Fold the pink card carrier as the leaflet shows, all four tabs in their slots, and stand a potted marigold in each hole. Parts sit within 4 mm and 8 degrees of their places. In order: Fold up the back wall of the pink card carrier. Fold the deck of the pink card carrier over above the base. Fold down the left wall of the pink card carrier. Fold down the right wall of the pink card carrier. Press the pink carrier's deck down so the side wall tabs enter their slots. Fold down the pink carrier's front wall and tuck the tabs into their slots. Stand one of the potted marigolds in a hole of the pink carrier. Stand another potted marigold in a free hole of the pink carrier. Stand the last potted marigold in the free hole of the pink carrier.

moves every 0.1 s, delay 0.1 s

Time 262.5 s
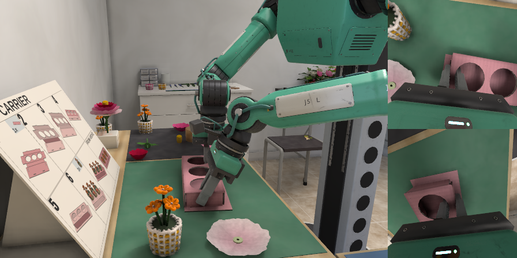C516 R511584446498600500600502504015e517530538 L503582400454589498495499600012e608507361

R500498501
R500496501
R501496501
hold
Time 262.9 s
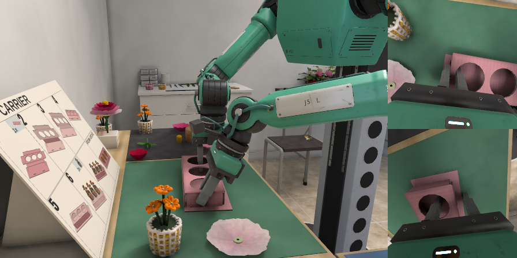C516 R512584446498600501600502504050e517530538 L503582400454589498495499600012e608507361

hold
hold
R500479501500500500520 L501504501500501500540
R501459502 L500499501500501500540
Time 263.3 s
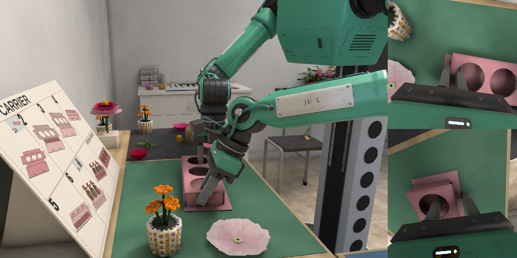C516 R512580446498600501600502504060e516529538 L503583400455589498495499600027e608507361

R499452508500497501500 L498493501500501501540
R495456518501493502500 L500494502499501501522
R486470535503486503500e478483524 L501496502
R479484550505479505500e476483539 L503494501
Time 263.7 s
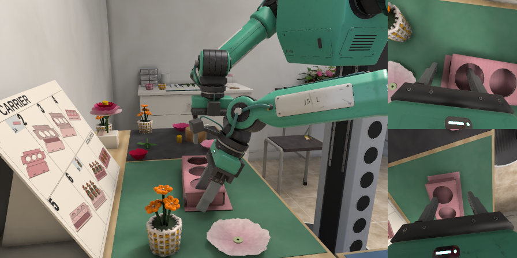C516 R509563453495600502599505516070e509523544 L503582400454589498496500600070e608506361

R475491557506476506500e477483548 L510480501
R475492558506476505500 L517465501500499500500
R475490558506476505500 L517457495500497500500
R475490558505475506500 L512457487500493500500
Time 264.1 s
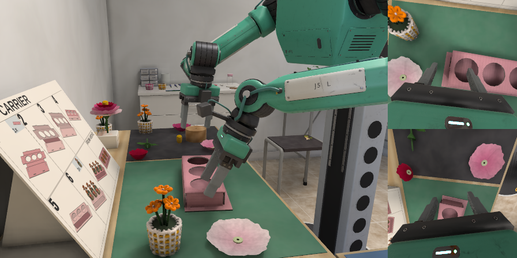C516 R497558478485599506586510550070e500515566 L508569399454589497494500600070e614500357

R475491556505476506500 L498462472501485500500
R474491557506476505500 L486466458501479500500
R475491557506476505500 L481468452500476500500
R475491556506476506500 L482472454499477499500
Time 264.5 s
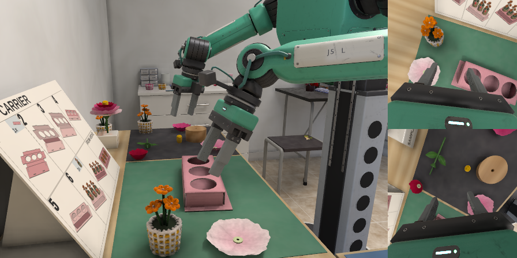C516 R486554502475597506561511579070e498505592 L504554383457589485466499594070e614494355

R476491556505476506500 L483486461499482499500
R476490555505476505500 L483500470500487500500
R476490556506476505500 L490505483500493500500
R475490554506476506500 L497502495
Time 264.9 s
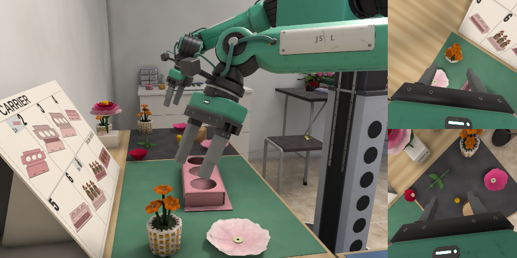C516 R475550526465594502527508596070e504493617 L497551369462589477448500585070e608494356

R476490554505476506500
R477492553505476505500
R477503542504481504500
R478513527503487503500
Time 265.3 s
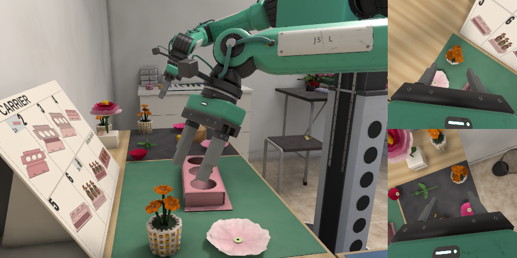C516 R466548546459591496496502600070e514484634 L497551369462589476448500585070e608494356

R487511513502493502500
R496504505
hold
hold
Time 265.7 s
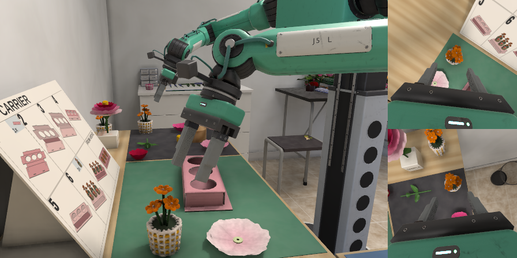C516 R461552551457590494487500599070e518483639 L497552369462589476448500585070e608494356

hold
hold
R501500499
R501499498 L502499500
R501499499 L502499500
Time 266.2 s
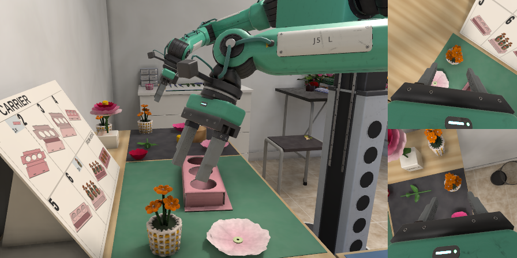C516 R461552551457590495487500599070e518483639 L497552369462589476448500585070e608494356

hold
hold
L493512499500500500516
L486524498
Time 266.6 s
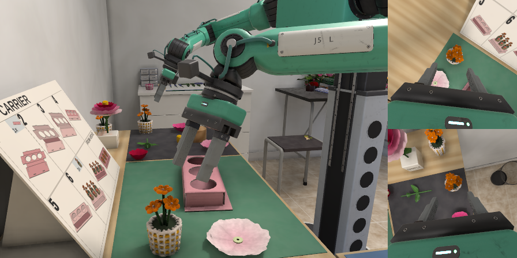C516 R461551551457590495487500599070e518483639 L496554369462589476448500585082e607495357

L485529496
L486528494
L488528494
L489527494
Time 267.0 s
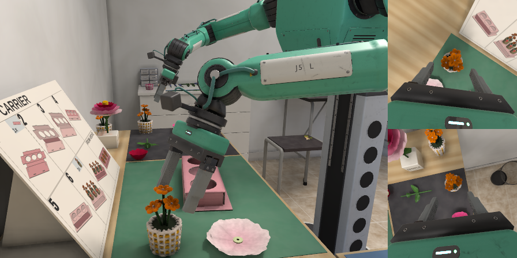C516 R461552551457590495487500599070e518483639 L489567366462589477448500585086e601501361

L491522494
L494517495
L498509497
hold
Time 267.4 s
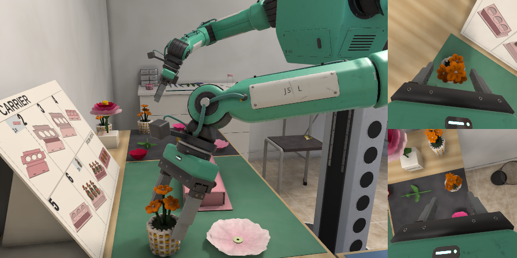C516 R461552551457590495487500599070e518483639 L486575364462589477448500585086e597504363

hold
hold
L500499500499500500465
hold
L501499501
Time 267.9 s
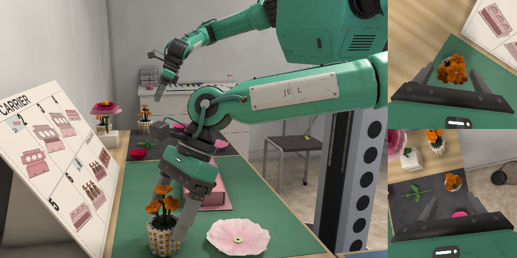C516 R461552551457590495487500599070e518483639 L486575364462589476448501585086e597505363

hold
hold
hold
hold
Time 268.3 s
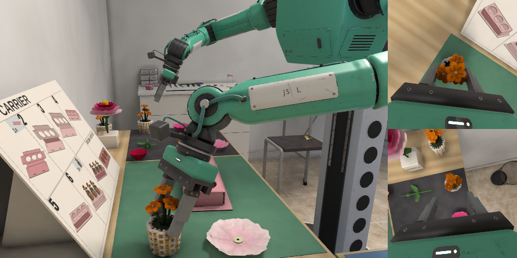C516 R461552551457590495487500599070e518483639 L486575364462589476448501585057e597505363

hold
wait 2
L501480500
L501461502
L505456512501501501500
